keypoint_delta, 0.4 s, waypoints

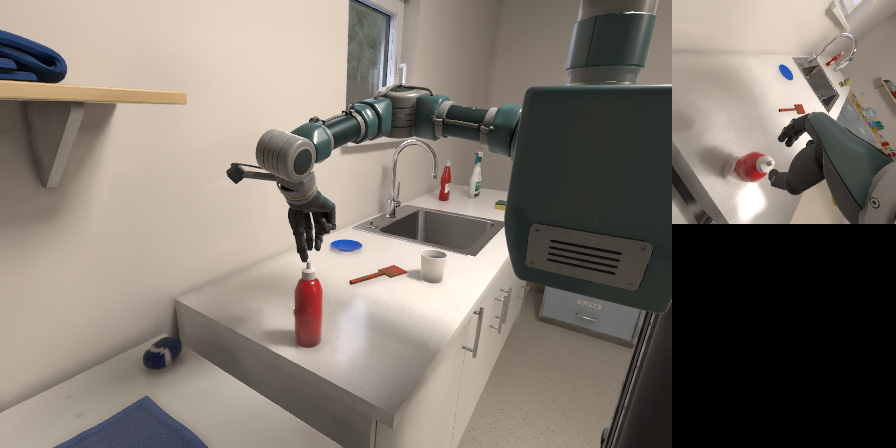R -47 261 676, 10 99 -2, 23 0 97, 44, tips 15 17 124, 23 76 126, 6 76 125, -10 41 66, -21 39 59. Camera 1375, 1 29 96, 100 -3 0

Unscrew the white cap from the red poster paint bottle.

R504529494503500504499500496t500500500r500500500l500500500
